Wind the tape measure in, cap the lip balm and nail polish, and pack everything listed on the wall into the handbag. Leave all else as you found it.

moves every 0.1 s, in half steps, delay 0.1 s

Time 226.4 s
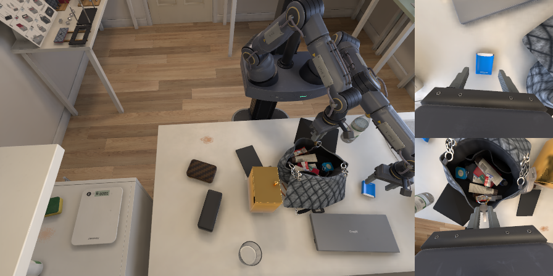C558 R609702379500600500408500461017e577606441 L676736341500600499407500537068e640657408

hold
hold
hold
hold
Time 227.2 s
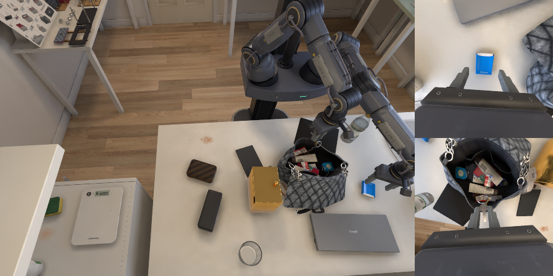C558 R609702379500600500408500461017e577606441 L676736341500600499407500537068e640657408

hold
hold
hold
hold
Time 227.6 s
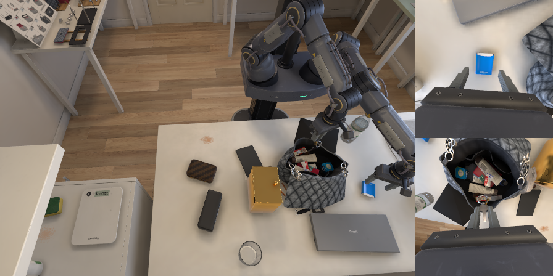C558 R609702379500600500408500461017e577606441 L676736341500600499407500537068e640657408

hold
hold
hold
hold
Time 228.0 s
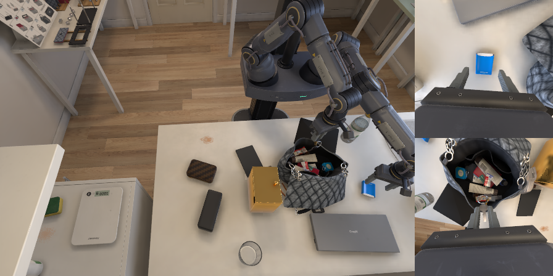C558 R609702379500600500408500461017e577606441 L676736341500600499407500537068e640657408

hold
hold
hold
hold
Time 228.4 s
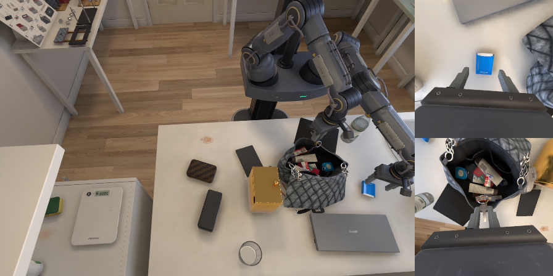C558 R609702379500600500408500461017e577606441 L676736341500600499407500537068e640657408

hold
hold
hold
hold
